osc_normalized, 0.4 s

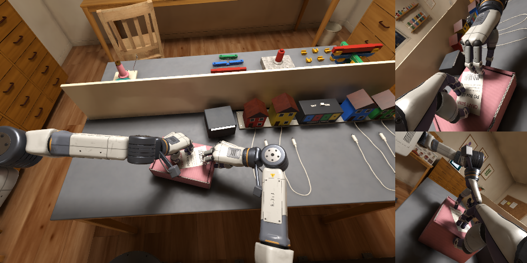R 597 -266 79, 2 49 -87, -3 87 49, 27, tips 14 23 125, 23 65 125, 7 65 125, -10 40 66, -22 39 60. L 596 -160 84, 4 0 -100, -91 42 -3, 34, tips 12 -21 125, 24 -71 126, 6 -69 125, -10 -40 66, -22 -39 60. Base. Camera 335 -335 696, 51 21 -83, 30 -95 -5

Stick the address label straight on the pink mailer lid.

[0.004, -0.008, 0.047, 0.000, 0.000, 0.000, 0.78, 0.007, 0.017, 0.000, 0.000, 0.000, 0.000, 0.000, 0.000, 0.000, 0.000, 0.000, 0.000, 0.000, 0.000, 0.000, 0.001, -0.178, 0.053, 0.000, 0.000, 0.000, 0.00, 0.022, 0.064, -0.004, -0.002, -0.082, -0.002, 0.000, -0.068, 0.000, 0.000, 0.000, 0.000, 0.000, 0.000, 0.000, 0.000, 0.000, 0.000]
